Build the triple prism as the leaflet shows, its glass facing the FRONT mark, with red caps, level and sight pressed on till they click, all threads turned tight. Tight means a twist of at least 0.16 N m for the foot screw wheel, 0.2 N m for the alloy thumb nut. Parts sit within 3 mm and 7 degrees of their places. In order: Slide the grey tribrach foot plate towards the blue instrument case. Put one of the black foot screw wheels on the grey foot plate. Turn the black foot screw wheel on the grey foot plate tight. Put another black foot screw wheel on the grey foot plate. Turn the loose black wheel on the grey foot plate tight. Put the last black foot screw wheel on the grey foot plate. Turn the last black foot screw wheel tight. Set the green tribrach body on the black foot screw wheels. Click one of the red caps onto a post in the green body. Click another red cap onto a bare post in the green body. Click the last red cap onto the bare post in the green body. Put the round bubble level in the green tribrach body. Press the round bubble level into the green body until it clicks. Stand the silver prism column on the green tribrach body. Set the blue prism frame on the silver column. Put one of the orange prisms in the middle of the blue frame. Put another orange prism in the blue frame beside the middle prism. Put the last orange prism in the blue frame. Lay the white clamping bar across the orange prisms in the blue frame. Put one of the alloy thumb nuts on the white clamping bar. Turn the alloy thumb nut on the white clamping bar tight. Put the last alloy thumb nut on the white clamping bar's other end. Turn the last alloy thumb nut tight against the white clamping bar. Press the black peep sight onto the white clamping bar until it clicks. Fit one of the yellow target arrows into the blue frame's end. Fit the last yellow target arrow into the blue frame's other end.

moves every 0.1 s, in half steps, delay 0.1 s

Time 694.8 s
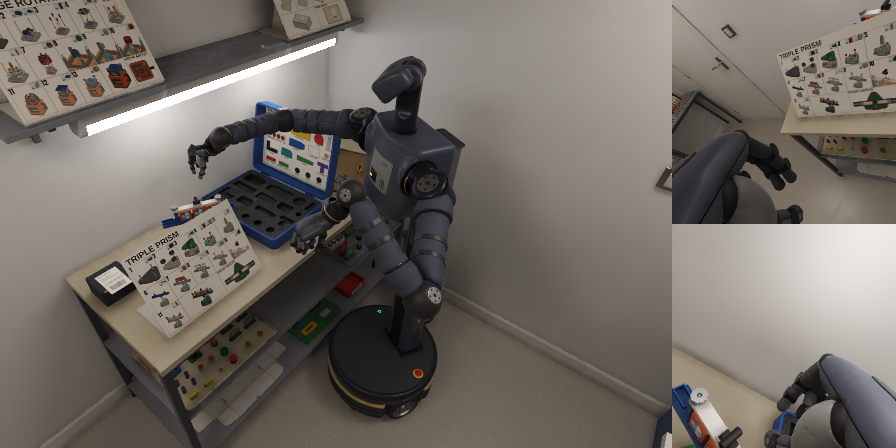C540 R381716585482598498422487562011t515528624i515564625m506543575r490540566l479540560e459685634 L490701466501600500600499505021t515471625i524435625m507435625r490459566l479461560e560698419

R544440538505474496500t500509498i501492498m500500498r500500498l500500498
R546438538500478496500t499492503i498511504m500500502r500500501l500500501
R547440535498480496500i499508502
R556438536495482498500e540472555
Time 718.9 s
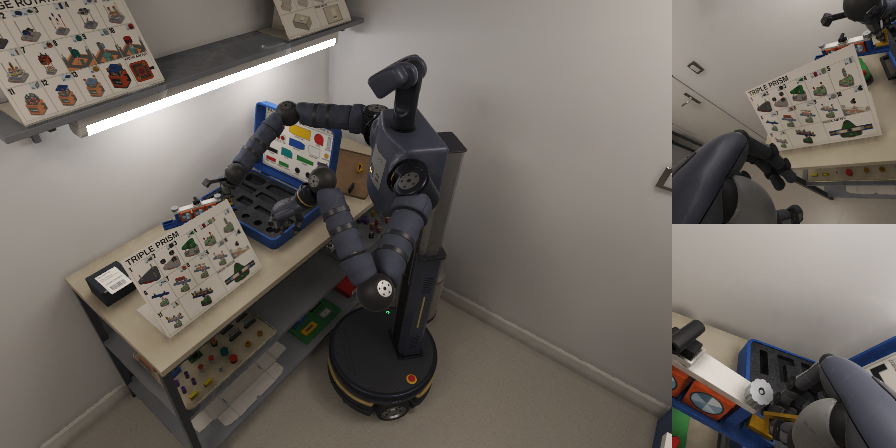C540 R401752595495599511454488588000t515539624i524553625m506554625r490543556l478542551e463675625 L473701486501600500599499484021t515471625i524435625m507435625r490459566l479461560e532698425

hold
hold
Rt501507498i499496499m500497499
Rt499500500i500499500m500499500
Rt500498500i500501500m500501500
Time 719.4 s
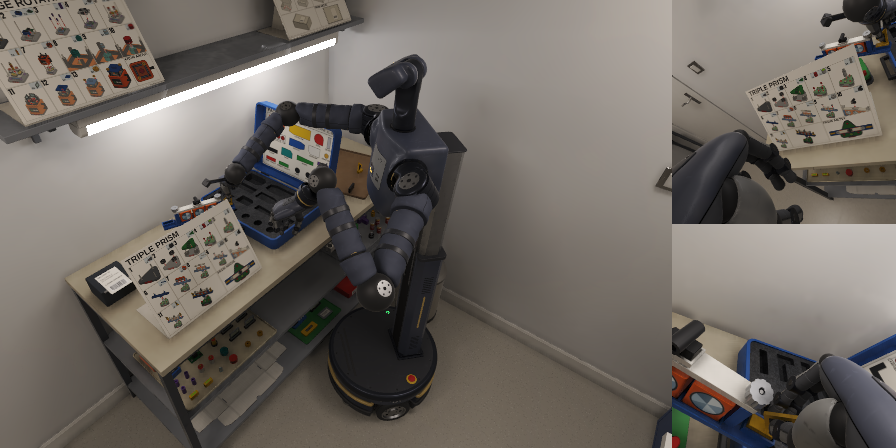C540 R401752595495599511454488588000t515539624i524553626m506554625r490543556l478542551e463676625 L473701486501600500599499484021t515471625i524435625m507435625r490459566l479461560e532698425

Rt500497500i500503500m500503500
Rt500497500i500504500m500504500
Rt500495500i500507500m500505500r500499502l500499501
Rt500497500i500505500r500497503l501497503
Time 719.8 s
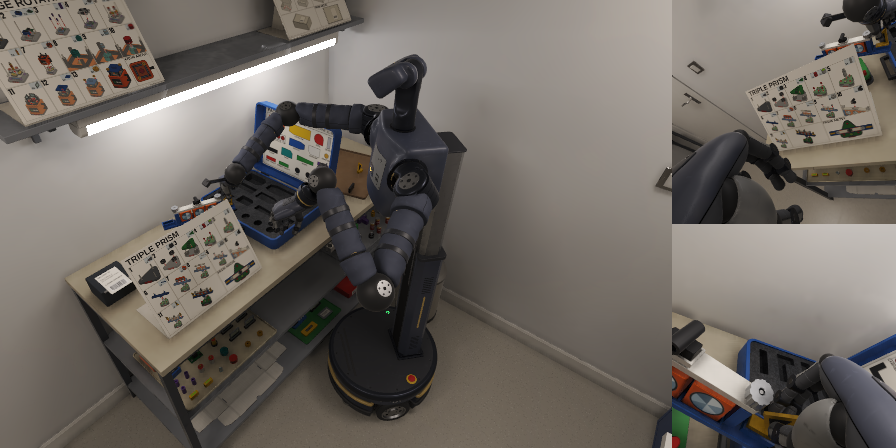C540 R401752595495599511454488588007t514535625i524556626m506558625r490543556l478542551e463676625 L473701486501600500599499484021t515471625i524435625m507435625r490459566l479461560e532698425

Rr500498506l500499504
Rr500499504l500499503
Rr500500503l500501504
Rr500500502l501499504
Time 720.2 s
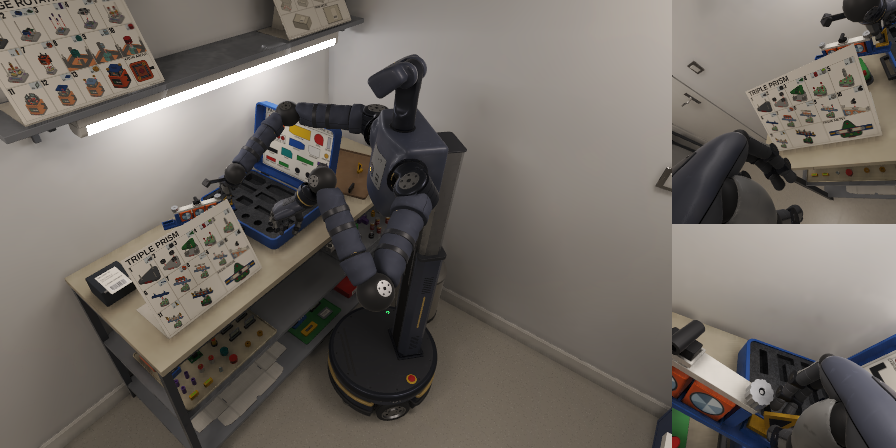C540 R401752595495599511454488588013t514533625i524561626m506560625r490540561l478540555e463676625 L473701486501600500599499484021t515471625i524435625m507435625r490459566l479461560e532698425

Rr500500502l501499504
Rr500500502
Rr500500502
R502488499r500500502
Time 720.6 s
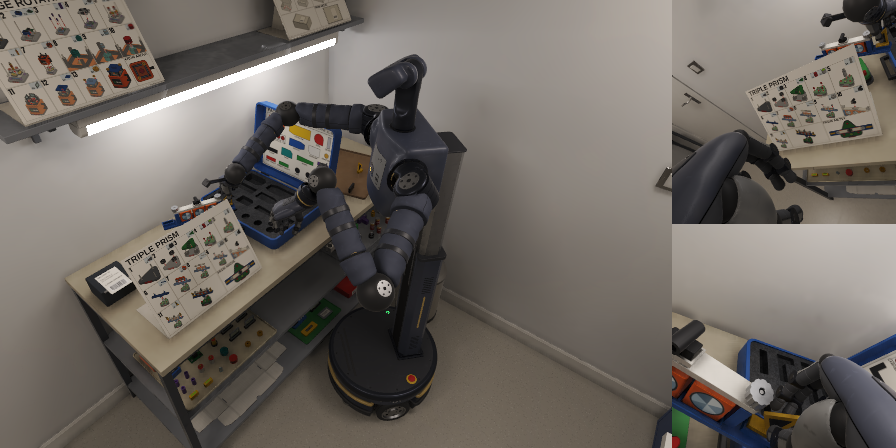C540 R401752595495599511454488588013t515533625i524561626m506560625r490540564l479539559e463676625 L473701486501600500599499484021t515471625i524435625m507435625r490459566l479461560e532698425

R502468499r500500502
R500450500499500498500
R500444500497500495500
R500440500492498488500t500497500i500503500m500504500
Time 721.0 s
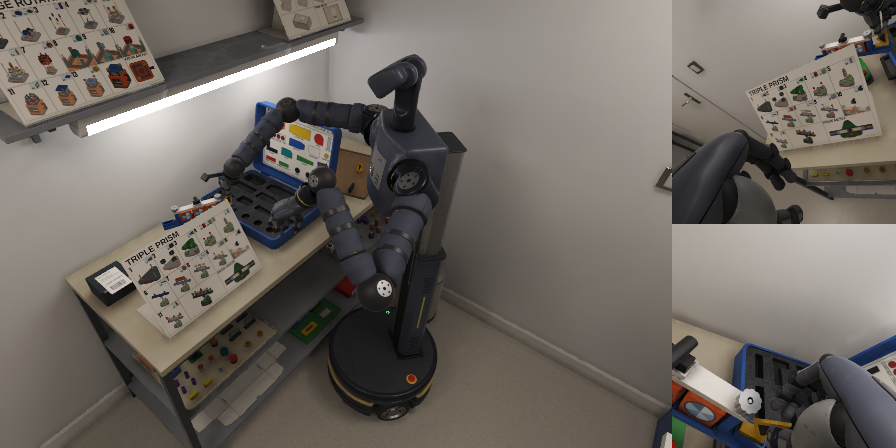C540 R401744595495599510454489588013t515533625i524561626m506560625r490540566l479539559e463673626 L473701486501600500599499484021t515471625i524435625m507435625r490459566l479461560e532698425

R500428500486494480500
R501426497481490476500e509460520
R504432492481486479500e511460519
R507444493481484484500e509472520
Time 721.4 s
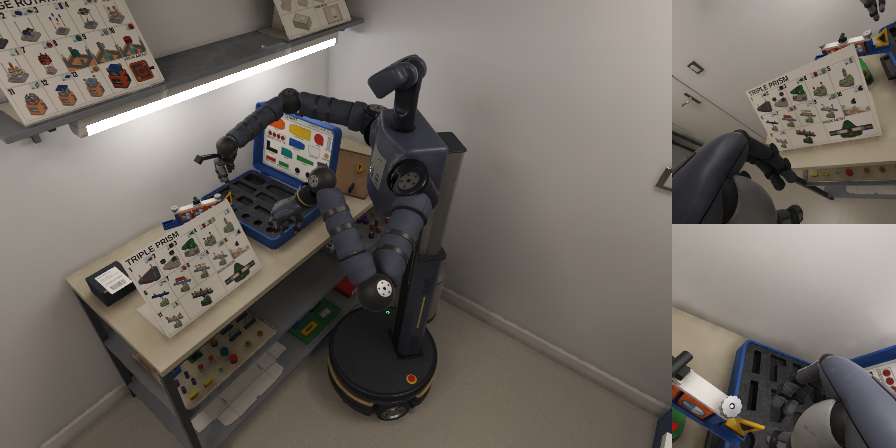C540 R402728593511599498447507585019t514530625i524564626m506564625r490540566l479539559e465663631 L473701486501600500599499484021t515471625i524435625m507435625r490459566l479461560e532698425

R509456492484482487500
R510458490485478489500
R513454487480470489500
R515448487480464492500
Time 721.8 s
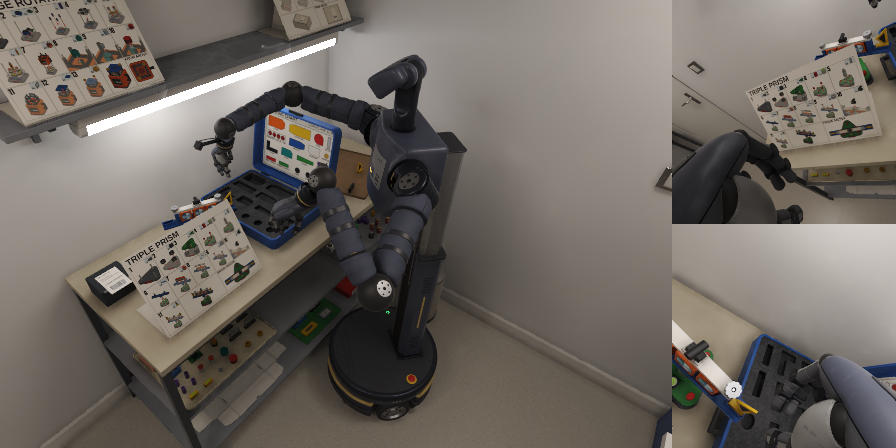C540 R405720591520597490437521575019t514530625i524564626m506564625r490540566l479539559e467661635 L473701486501600500599499484021t515471625i524435625m507435625r490459566l479461560e532698425

R518450488482460495500
R518456490484462499500
R516462491486464500500
R514462493486464505500
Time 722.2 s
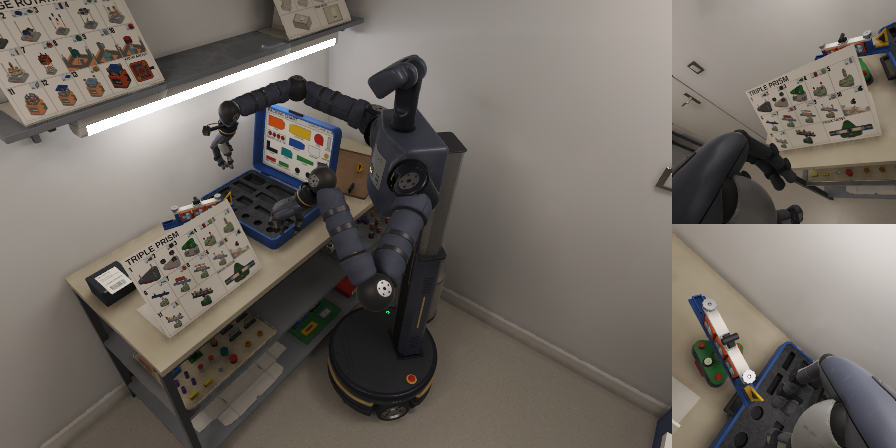C540 R409709588527595483418531548019t514530625i524564626m506564625r490540566l479539559e471658644 L473701486501600500599499484021t515471625i524435625m507435625r490459566l479461560e532698425

R517460496488462508500
R519454496489458512500e524492539
R522450497490454517500e528490541
R524444496493452522500e532492543
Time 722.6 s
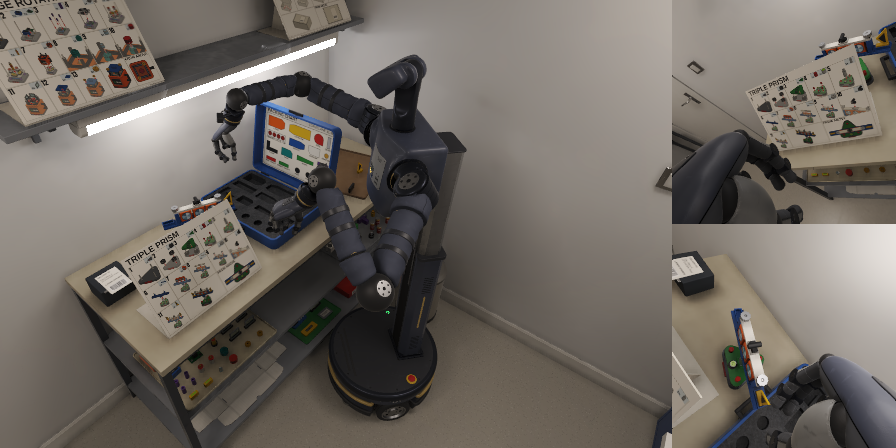C540 R413699587523596484405526518019t514530625i524564626m506564625r490540566l479539559e477657653 L473701486501600500599499484021t515471625i524435625m507435625r490459566l479461560e532698425

R525442495496450527500e531496542
R523446494498454528500e532496539
R518458495498464526500e526500531
R512472497499476516500
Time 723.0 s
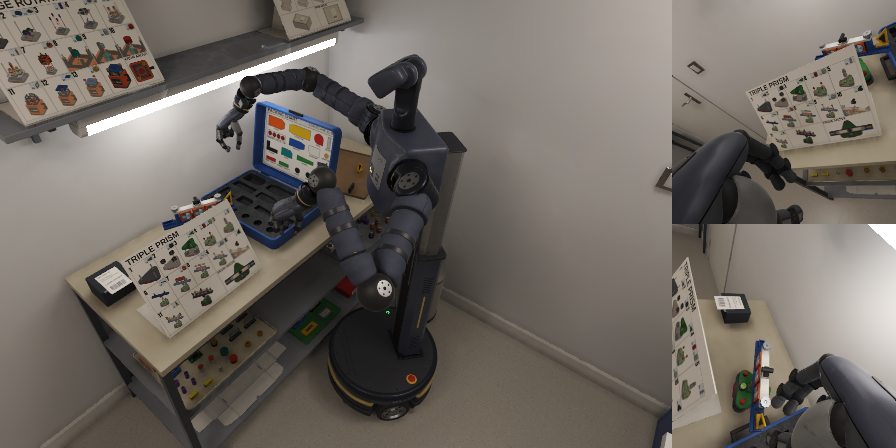C540 R416689586510599488401509488019t514530625i524564626m506564625r490540566l479539559e482656659 L473701486501600500599499484021t515471625i524435625m507435625r490459566l479461560e532698425

R504486499
hold
R500500500500500500500
R500502500
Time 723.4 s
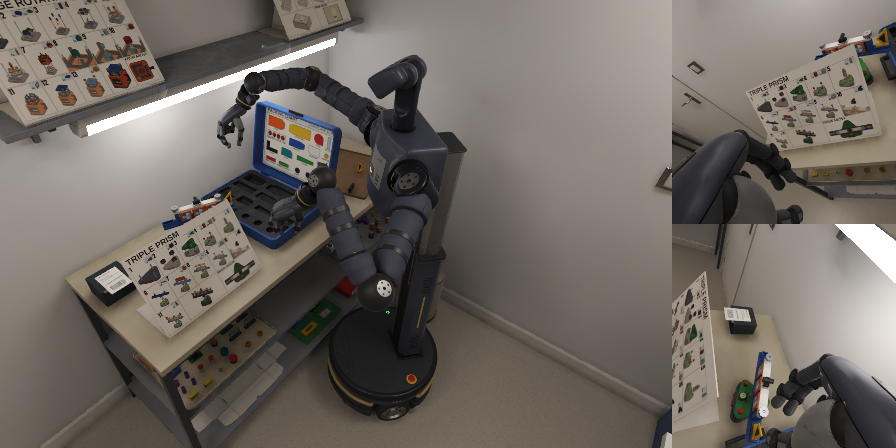C540 R417686586507599488402504481019t514530625i524564626m506564625r490540566l479539559e484656661 L473701486501600500599499484021t515471625i524435625m507435625r490459566l479461560e532698425

B500500498
B500500490
B500500479
R500500503 L500500503 B500500468
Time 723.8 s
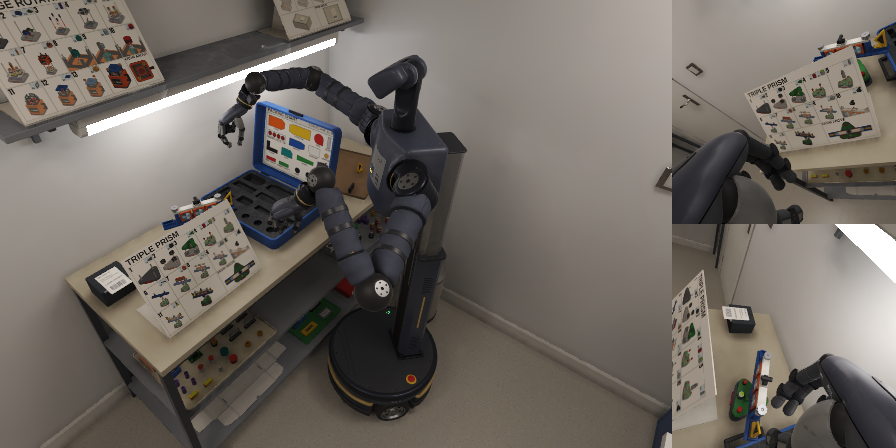C540 R418686590506599488401504483019t514530625i524564626m506564625r490540566l479539559e487656664 L471701488500600500598500481021t515471625i524435625m507435625r490459566l479461560e528698426

B500500458
R502500506 B500500449
L500498503 B500500441
B500500434
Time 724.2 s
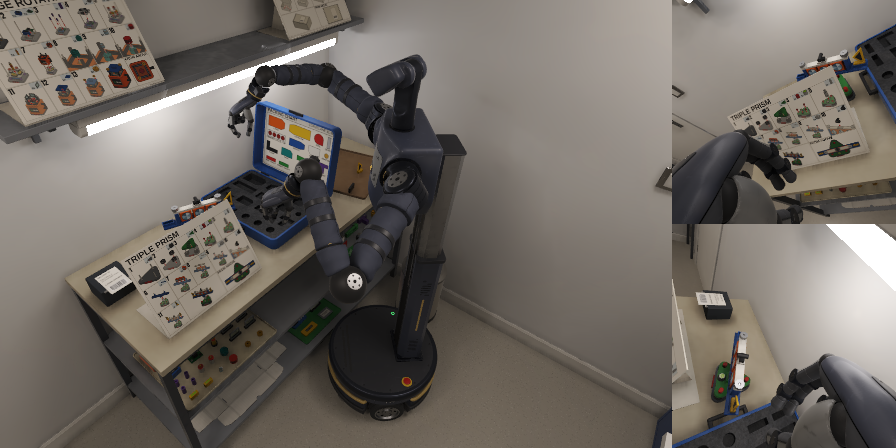C540 R424687609505599487400504496019t514530625i524564626m506564625r490540566l479539559e498656672 L464701501501600500595499469021t515471625i524435625m507435625r490459566l479461560e515698431

B500500428
R500500503500502500500 L500500503 B500500423
B500500420
B500500419
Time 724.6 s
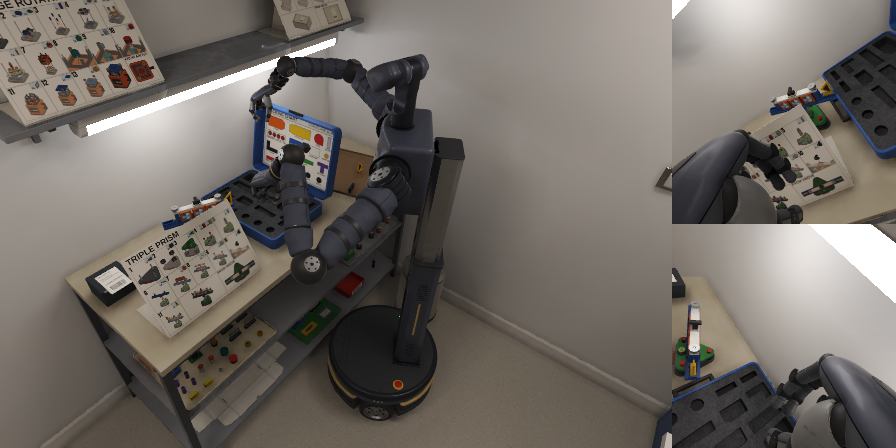C540 R439687640502599486402504518019t514530625i524564626m506564625r490540566l479539559e524656685 L454701526501600500586499449021t515471625i524435625m507435625r490459566l479461560e490698446

B500500420
B500500422
B500500425
B500500429
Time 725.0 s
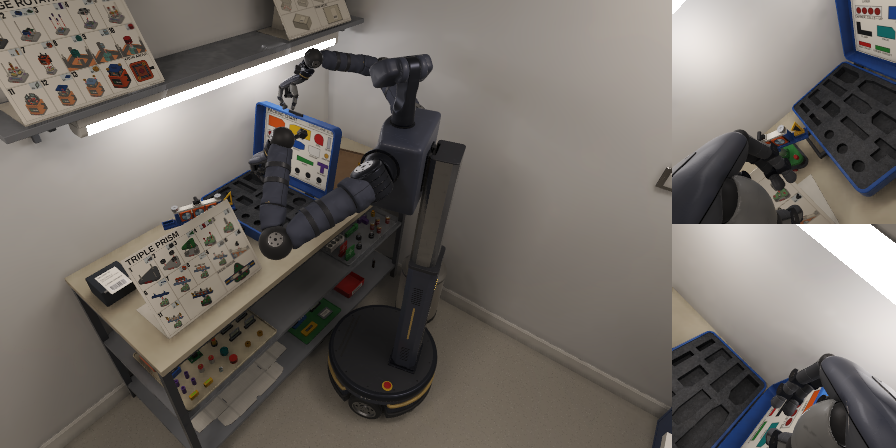C540 R466687672498599486410504543019t514530625i524564626m506564625r490540566l479539559e564656693 L451701558501600500570499428021t515471625i524435625m507435625r490459566l479461560e462698474

L501500498 B500500435
B500500443
R499498498 B500500452
R499498496 L499500496 B500500461
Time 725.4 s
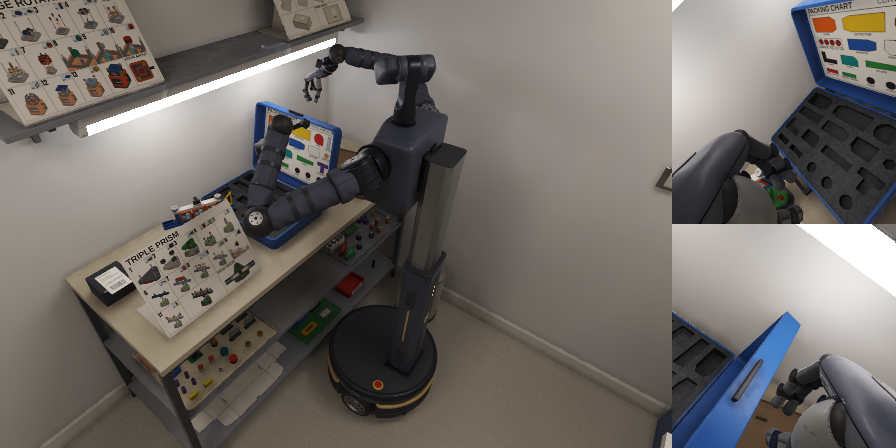C540 R486687687496599487418504557019t514530625i524564626m506564625r490540566l479539559e583656692 L453701577500600499558499418021t515471625i524435625m507435625r490459566l479461560e451698490

B500500471
B500500482
R496500498
R496500498500498500500 L498500498
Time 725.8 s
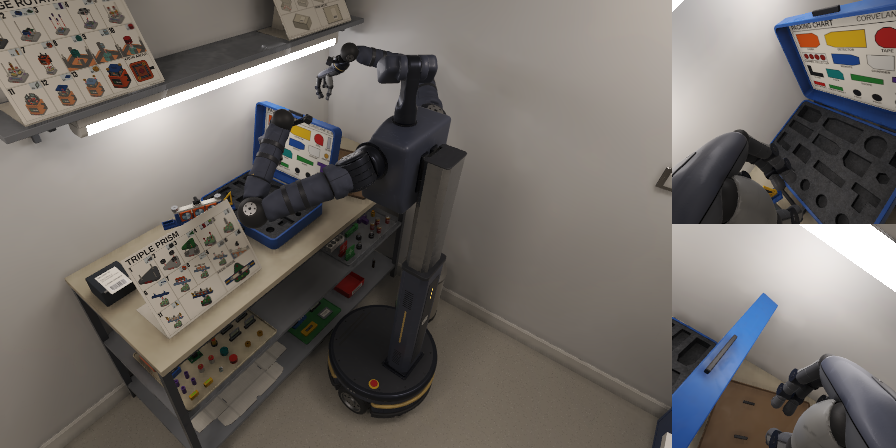C540 R496686693495599487423504563019t514530625i524564626m506564625r490540566l479539559e596656691 L455701586500600499551499414021t515471625i524435625m507435625r490459566l479461560e446698501

hold
hold
hold
hold
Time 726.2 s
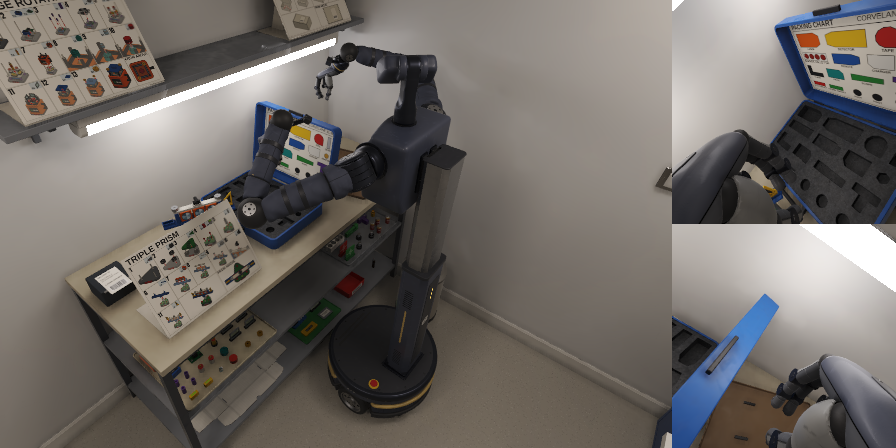C540 R495686693495599487422504562019t514530625i524564626m506564625r490540566l479539559e596656691 L455701585500600500551499414021t515471625i524435625m507435625r490459566l479461560e446698501

R505518507498496502500
R511540513498490504500
R520564522497486506500
R527578529497484508500
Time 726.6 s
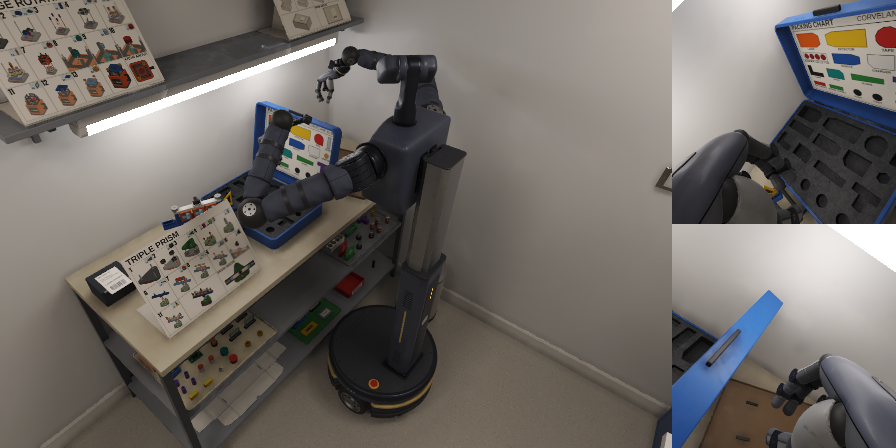C540 R497694695494599485418503557019t514530625i524564626m506564625r490540566l479539559e600661691 L454701585500600500551499414021t515471625i524435625m507435625r490459566l479461560e446698501

R531582529499486508500
R532578525501490506500
R530572521503492506500
R526566517505494507500e541520492
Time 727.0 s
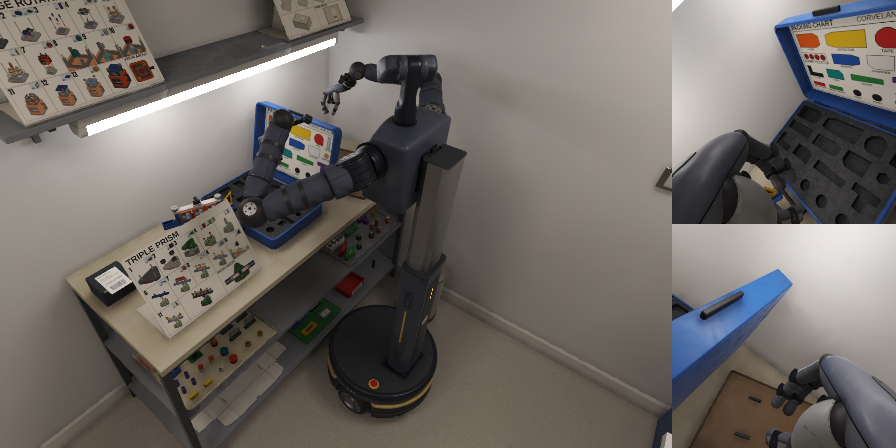C540 R503709700490598485414499551019t514530625i524564626m506564625r490540566l479539559e608668691 L455701585500600500551499414021t515471625i524435625m507435625r490459566l479461560e446698501

R525560515506496505500
R525554515506496503500
R525550513506498503500
R525546513508500503500
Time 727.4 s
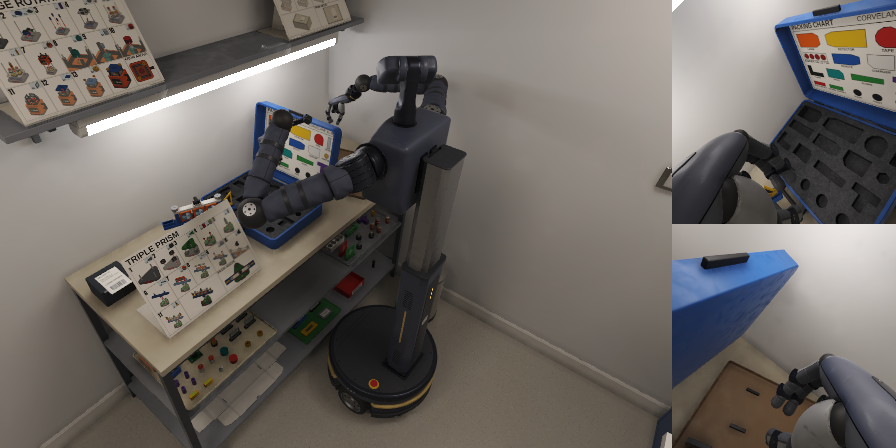C540 R509723704488599489412494547019t514530625i524564626m506564625r490540566l479539559e616673689 L455701585500600500551499414021t515471625i524435625m507435625r490459566l479461560e446698502

R525544511508500503500
R527544511506500503500
R525540509506500501500
R525536509506502501500
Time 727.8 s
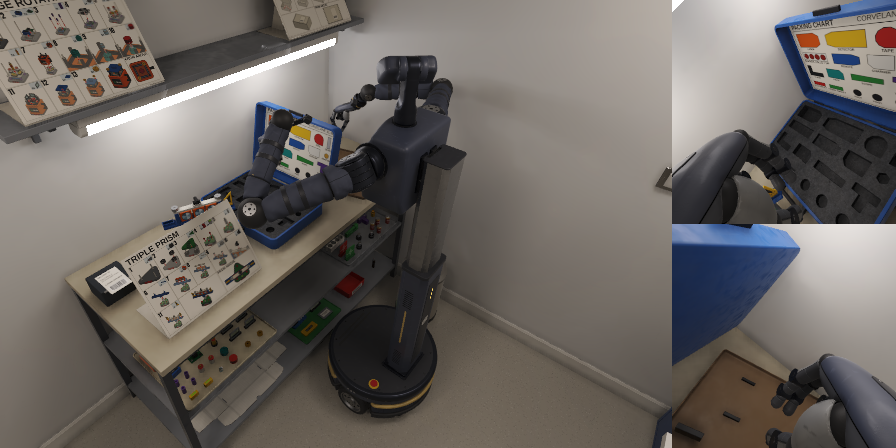C540 R514731706486599494412491547019t514530625i524564626m506564625r490540566l479539559e620675688 L455701585500600500551499414021t515471625i524435625m507435625r490459566l479461560e446698502

R527534511506502501500
R529534511506502499500
R531534511506504499500
R537538512506506497500
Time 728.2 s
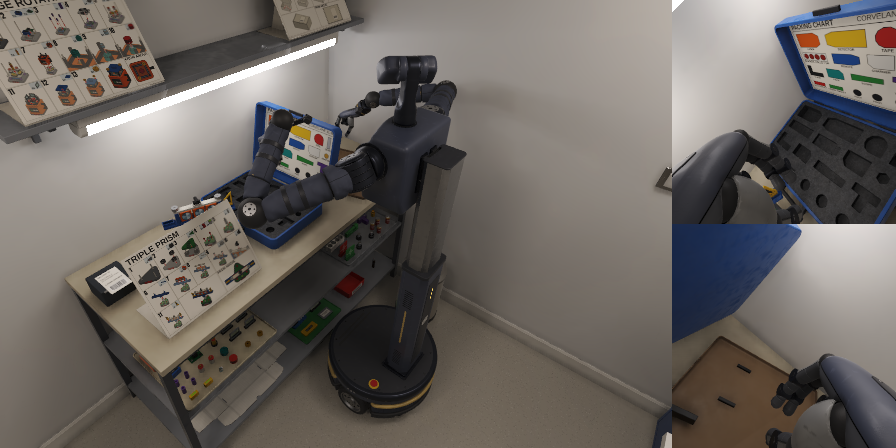C540 R520740709486599499413489548019t514530625i524564626m506564625r490540566l479539559e626677686 L455701585500600500551499414021t515471625i524435625m507435625r490459566l479461560e446698502

R545546513507506495500
R553554515507508495500
R553558513507512493500
R551560511509512491500
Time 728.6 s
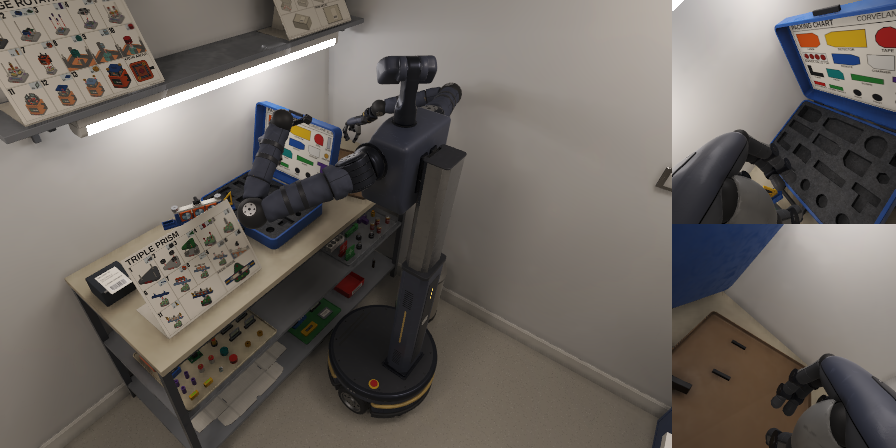C540 R531751712491599505416490553019t514530625i524564626m506564625r490540566l479539559e631679684 L455701585500600500551499414021t515471625i524435625m507435625r490459566l479461560e446698502

R544560506507512489500
R538560504507514489500e494502503
R528560501507514489500e485506507
R518558500507514491500
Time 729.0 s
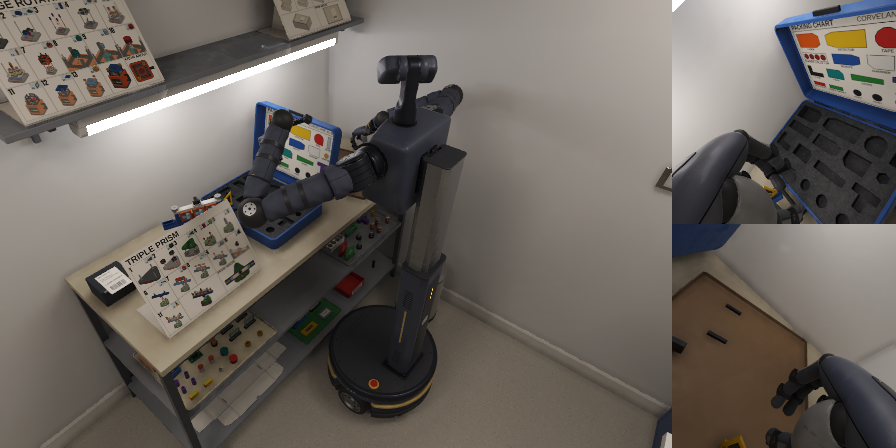C540 R539762714498599510420493560019t514530625i524564626m506564625r490540566l479539559e631680683 L455700585500600500551499414021t515471625i524435625m507435625r490459566l479461560e446698501

R512554499507514493500
R506542501507512495500
R502524498
R500508498502502500500
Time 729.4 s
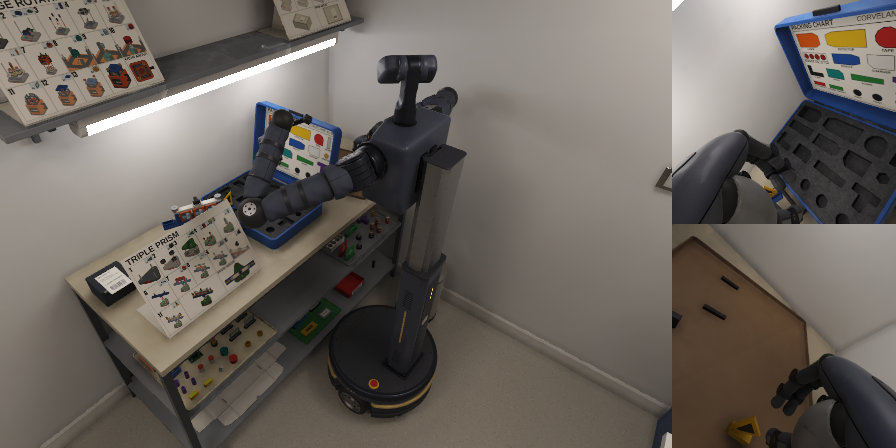C540 R541773714504599514426494567019t514530625i524564626m506564625r490540566l479539559e626684685 L455701585500600500551499414021t515471625i524435625m507435625r490459566l479461560e446698501

hold
hold
hold
hold
R500514500500500498500
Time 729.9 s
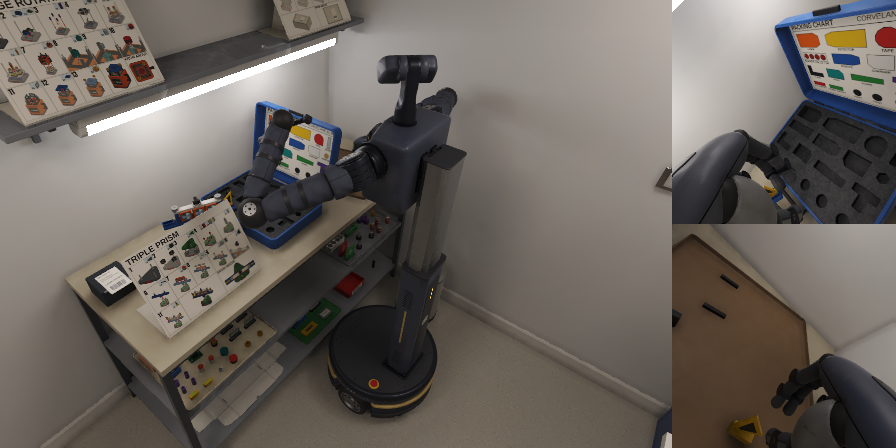C540 R541773714504599515426493567019t514530625i524564626m506564625r490540566l479539559e626684685 L455701585500600500551499414021t515471625i524435625m507435625r490459566l479461560e446698501

R500530500t501502500i500498500
R500542498t501507499i500496499m500497499r500500499
R498544500t500502500i500498500m500497500r500501500
R500542500
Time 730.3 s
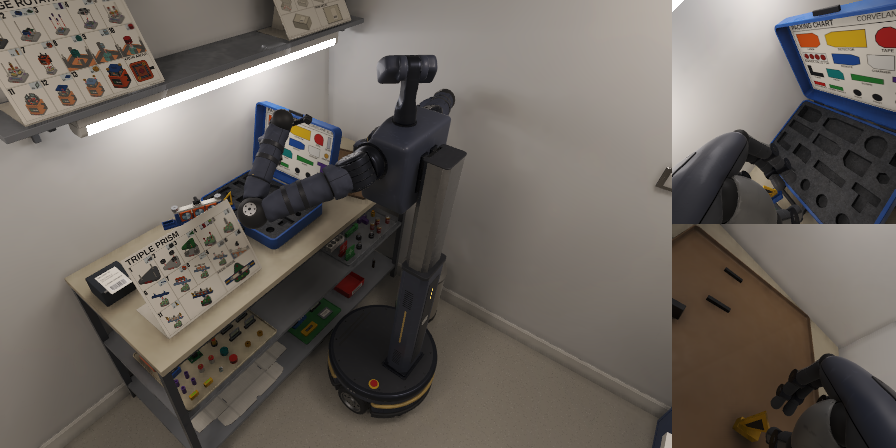C540 R541780714505599515426494567014t515533624i524561625m506563625r490540566l479539559e623687686 L455701585500600500551499414021t515471625i524435625m507435625r490459566l479461560e446698501

R500534498t500503500i500496500m500497500r500500501
R500520500i500494500m500495500
Rt500505500i500494500m500495500
Rt500504500i500494500m500495500
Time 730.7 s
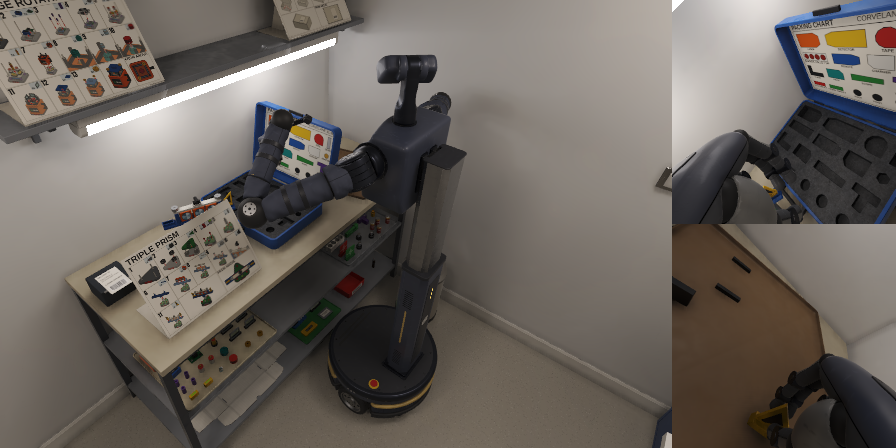C540 R541786714505599515426494567008t515535624i524558626m506559625r490540566l479539559e621690686 L455701585500600500551499414021t515471625i524435625m507435625r490459566l479461560e446698501

Rt500504500i500494500m500495500
Rt500505500m500495500
Rt500502499i499497499m500499499
Rt501508497i498495498m500498498r500500499l500500499
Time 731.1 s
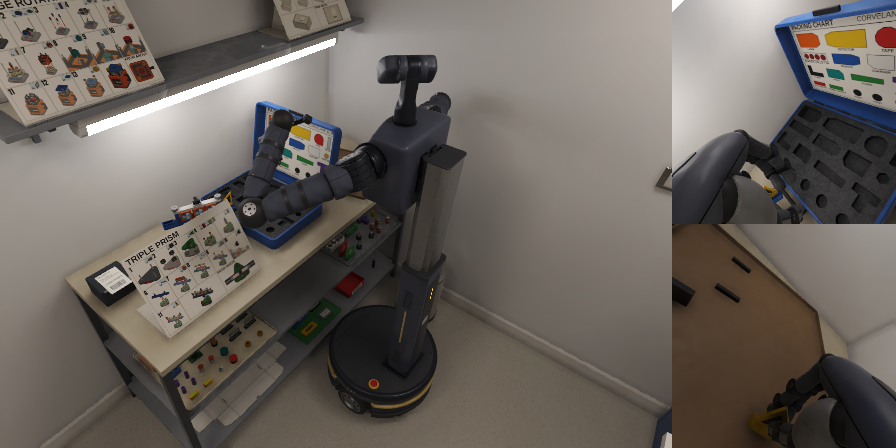C540 R541785714505599515426494567001t515538625i524553627m506554626r490540566l479539559e621690686 L455701585500600500551499414021t515471625i524435625m507435625r490459566l479461560e446698501

Rt501514495i498494497m500496497r500500497l500500497
Rt503517494i499496498m500493497l501500497
R500496498r500500497
R500484498500502500500r500500497l501501497
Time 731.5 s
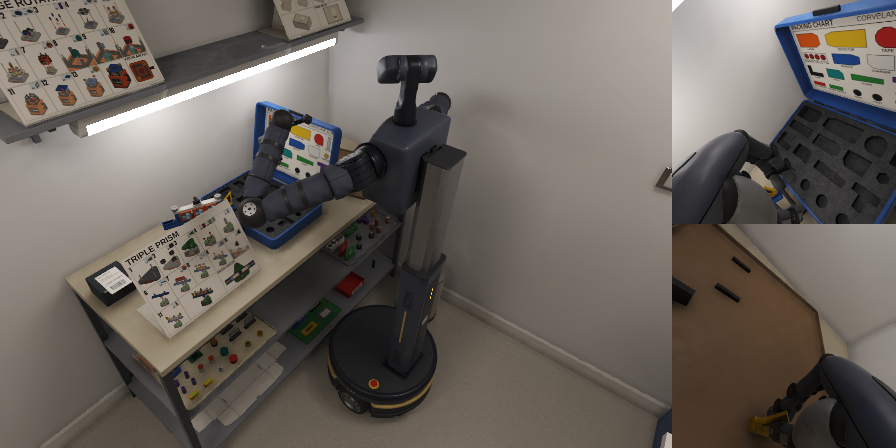C540 R541786714505599515426494567000t514538625i523550625m507554625r490540564l479539557e621690686 L455701585500600500551499414021t515471625i524435625m507435625r490459566l479461560e446698501

R500466500502504502500m499494497r500500497
R498436502505508507500
R496410502509512511500r500500497l500500498
R492390501511514513500
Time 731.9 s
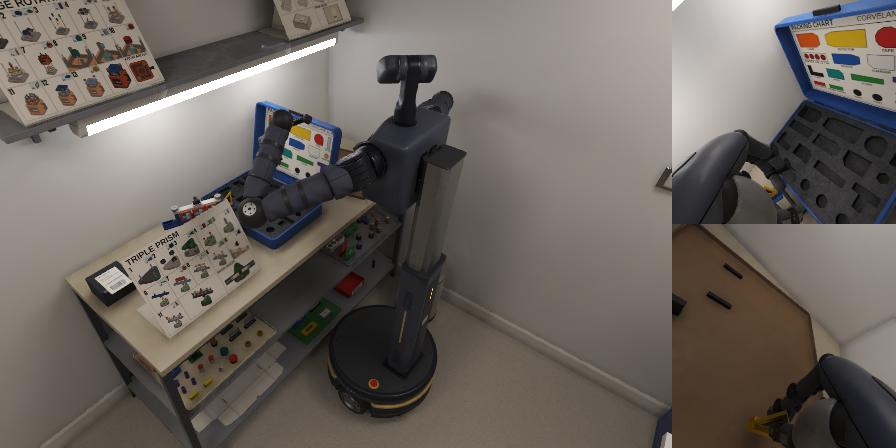C540 R541776714502598517429489570000t514538625i523550625m506554625r490540561l479540554e626685685 L455701585500600500551499414021t515471625i524435625m507435625r490459566l479461560e446698501

R488378501512514515500
R484376502514512516500r500501498l500501498
R479378504517512514500
R479382506517512512500
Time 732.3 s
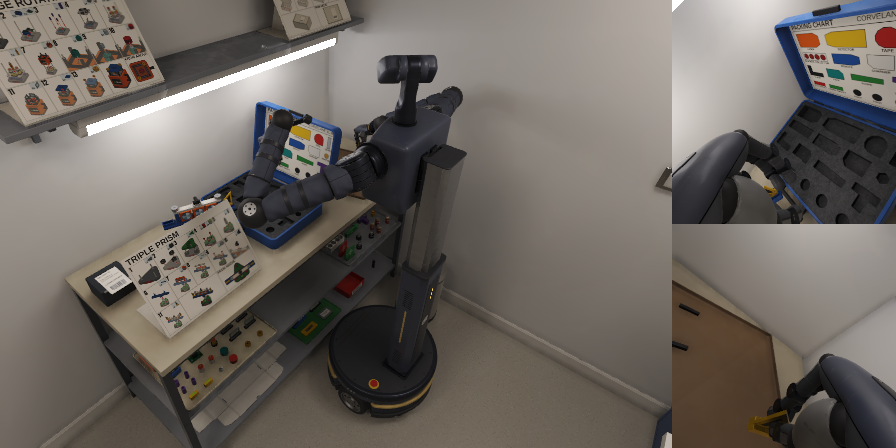C540 R538753714494597526437477574000t514538625i523550625m506554625r490540558l479540552e632681683 L455701585500600500551499414021t515471625i524435625m507435625r490459566l479461560e446698501

R479388506515510510500t504516494i499497498r499501499l500501499
R481398506515508508500e497482506
R481406504515508508500
R481406506517508508500i500498498r500502499
